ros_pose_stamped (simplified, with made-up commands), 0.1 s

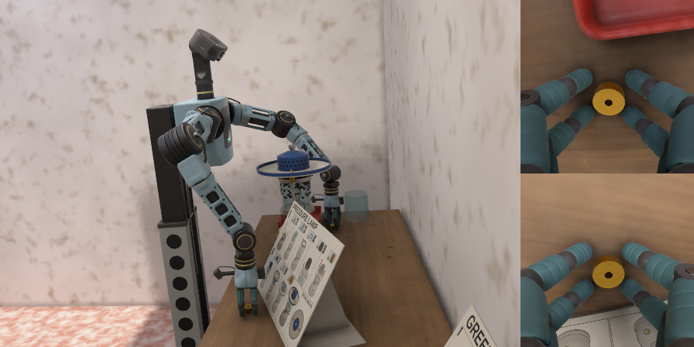R 184 -478 757, -5 7 -100, -8 99 7, 24, tips 18 -20 131, 19 20 131, -19 20 131, -19 -21 130. L 494 174 756, -2 -7 -100, 26 96 -8, 26, tips 18 22 130, 19 -20 131, -19 -20 131, -19 22 130. Base. Camera 342 -1699 1414, -7 97 -21, 99 5 -9
right_pose: {position: {x: 0.1840, y: -0.4777, z: 0.7567}, orientation: {x: 0.042, y: -0.998, z: -0.035, w: 0.022}}
right_gripper: {position: 0.0240}
right_thumb: {thumb_x: 0.0185, thumb_y: -0.0202, thumb_z: 0.1313}
right_index: {index_x: 0.0186, index_y: 0.0200, index_z: 0.1308}
right_middle: {middle_x: -0.0186, middle_y: 0.0201, middle_z: 0.1309}
right_ring: {ring_x: -0.0186, ring_y: -0.0207, ring_z: 0.1305}
left_pose: {position: {x: 0.4944, y: 0.1742, z: 0.7558}, orientation: {x: -0.132, y: -0.990, z: 0.038, w: 0.005}}
left_gripper: {position: 0.0260}
left_thumb: {thumb_x: 0.0185, thumb_y: 0.0222, thumb_z: 0.1303}
left_index: {index_x: 0.0186, index_y: -0.0200, index_z: 0.1309}
left_middle: {middle_x: -0.0186, middle_y: -0.0201, middle_z: 0.1310}
left_ring: {ring_x: -0.0186, ring_y: 0.0218, ring_z: 0.1303}
base: {forward: 0.0000, left: 0.0000, turn_left: 0.000}

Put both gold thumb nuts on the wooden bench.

right_pose: {position: {x: 0.1850, y: -0.4776, z: 0.7703}, orientation: {x: 0.042, y: -0.998, z: -0.035, w: 0.023}}
right_gripper: {position: 0.0242}
right_thumb: {thumb_x: 0.0187, thumb_y: -0.0204, thumb_z: 0.1312}
right_index: {index_x: 0.0186, index_y: 0.0198, index_z: 0.1313}
right_middle: {middle_x: -0.0186, middle_y: 0.0201, middle_z: 0.1312}
right_ring: {ring_x: -0.0186, ring_y: -0.0245, ring_z: 0.1314}
left_pose: {position: {x: 0.4945, y: 0.1740, z: 0.7688}, orientation: {x: -0.132, y: -0.990, z: 0.039, w: 0.005}}
left_gripper: {position: 0.0219}
left_thumb: {thumb_x: 0.0185, thumb_y: 0.0207, thumb_z: 0.1303}
left_index: {index_x: 0.0186, index_y: -0.0178, index_z: 0.1304}
left_middle: {middle_x: -0.0186, middle_y: -0.0161, middle_z: 0.1300}
left_ring: {ring_x: -0.0186, ring_y: 0.0186, ring_z: 0.1303}
base: {forward: -0.0002, left: 0.0002, turn_left: 0.000}
